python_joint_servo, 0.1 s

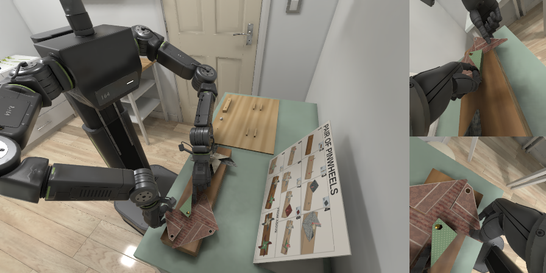R joints 89 46 -124 97 -96 55 -33, 483 -213 819, 4 60 -80, -5 -80 -60, 8, tips 13 25 104, 13 54 106, 5 37 63, -8 34 55, -18 33 50. L joints 62 16 -91 79 59 -37 8, 516 -73 810, 2 -3 -100, -48 87 -4, 0, tips 28 -65 80, 24 -94 101, 5 -34 54, -8 -32 49, -18 -31 46. Torso joints 749. Base. Camera 782 -376 1438, -43 60 -67, 84 54 -6
right.servo_j([1.550, 0.798, -2.169, 1.690, -1.673, 0.963, -0.577])
right.gripper.move(0.008)
right.move_thumb(0.013, 0.025, 0.104)
right.move_index(0.013, 0.054, 0.106)
right.move_middle(0.005, 0.037, 0.063)
right.move_ring(-0.008, 0.034, 0.055)
right.move_little(-0.018, 0.033, 0.050)
left.servo_j([1.078, 0.286, -1.595, 1.377, 1.031, -0.645, 0.140])
left.gripper.move(0.000)
left.move_thumb(0.028, -0.065, 0.080)
left.move_index(0.024, -0.094, 0.101)
left.move_middle(0.005, -0.034, 0.054)
left.move_ring(-0.008, -0.032, 0.049)
left.move_little(-0.018, -0.031, 0.046)
torso.move(0.749)
base.move(0.000, 0.000, 0.000)

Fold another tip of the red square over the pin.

right.servo_j([1.567, 0.797, -2.160, 1.696, -1.659, 0.983, -0.579])
right.gripper.move(0.007)
right.move_thumb(0.012, 0.025, 0.104)
right.move_index(0.013, 0.053, 0.105)
right.move_middle(0.005, 0.036, 0.062)
left.servo_j([1.078, 0.280, -1.599, 1.367, 1.034, -0.650, 0.137])
left.move_thumb(0.028, -0.066, 0.079)
left.move_index(0.024, -0.093, 0.102)
left.move_ring(-0.008, -0.031, 0.050)
